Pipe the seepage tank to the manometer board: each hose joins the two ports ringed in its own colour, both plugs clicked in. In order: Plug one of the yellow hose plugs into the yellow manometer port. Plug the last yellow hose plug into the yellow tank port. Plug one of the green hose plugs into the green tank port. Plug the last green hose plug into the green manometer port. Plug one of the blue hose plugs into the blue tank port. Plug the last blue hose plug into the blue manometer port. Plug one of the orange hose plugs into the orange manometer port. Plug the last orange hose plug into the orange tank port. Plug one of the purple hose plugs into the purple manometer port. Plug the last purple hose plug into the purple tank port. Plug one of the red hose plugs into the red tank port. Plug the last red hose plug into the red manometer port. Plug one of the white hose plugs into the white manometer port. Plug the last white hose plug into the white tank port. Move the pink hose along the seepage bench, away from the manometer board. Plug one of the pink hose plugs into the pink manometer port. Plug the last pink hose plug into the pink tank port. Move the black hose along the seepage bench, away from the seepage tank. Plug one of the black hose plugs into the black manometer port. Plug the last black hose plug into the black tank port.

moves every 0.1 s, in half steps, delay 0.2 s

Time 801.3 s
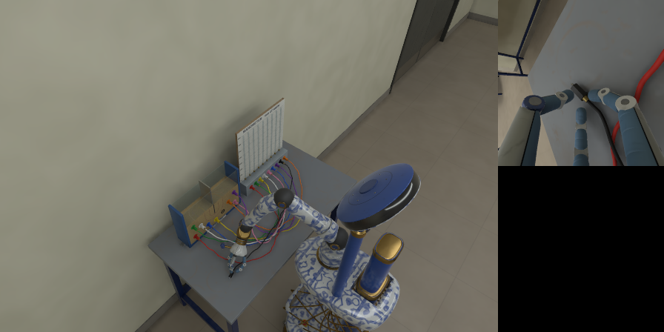C547 R468936475471574440532567567027t500479646i519511646m482511647e532823503

hold
Ri501506502m499505501
R500506497i502507503m498506502
Rt500502500i489498501m511498501
Ri484495497m517496497
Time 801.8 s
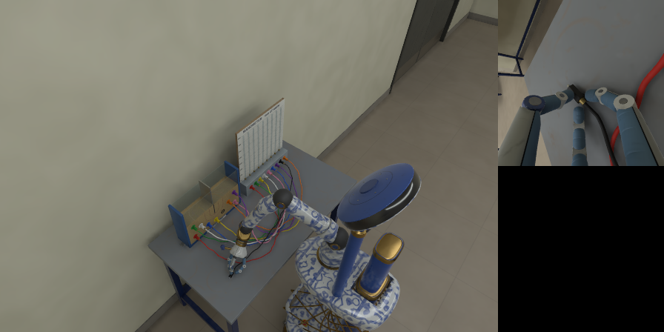C547 R468939474471574440532567567023t500479646i517506645m482506645e531825504

Ri486497497m515497497
Ri494501500m506502500
Rt500501500i494503500m506504500
Rt500502500m505504500
Rt500501500i495503499m504504499
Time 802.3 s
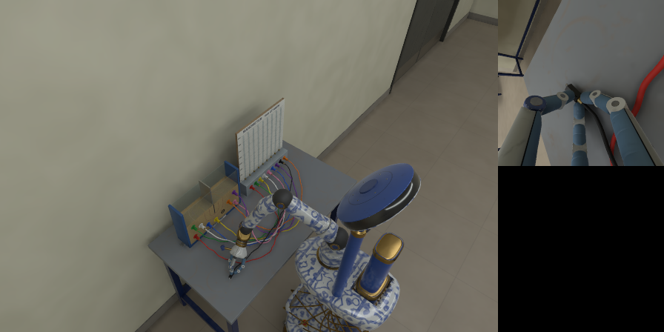C547 R468939474471574440532567567011t500480647i510502646m490502646e531826504

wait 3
R500484500500502500500
R499462506500506500500
R495438519498516501500i494500498m506501498
R494424534497526503500i491497497m510498497
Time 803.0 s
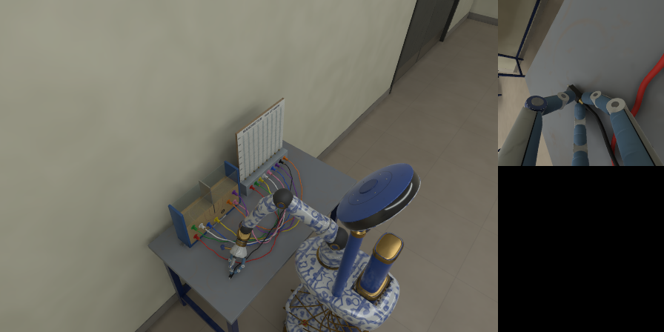C547 R467937474470574440533567566012t500481647i509505647m489505647e531825504

R493416545495534504500i489496497m512497497
R492412553494538505500i488496496m513496496
R491424567492540509500i486496495m513497495
R491440583490542513500i485496495
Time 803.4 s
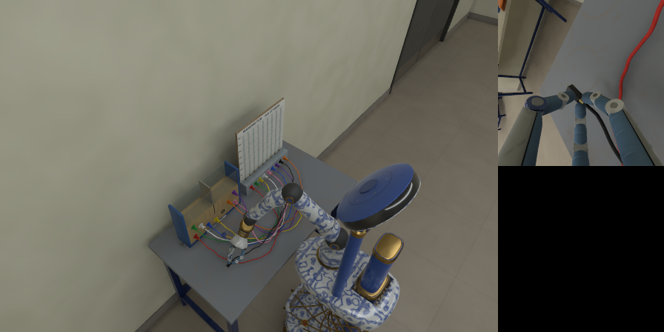C547 R466920482456572446544569557011t500481647i509505648m489505648e541814503

R493458597490540516500
R495470603490538516500
R504478596492540515500e524492516
R512478583493542511500
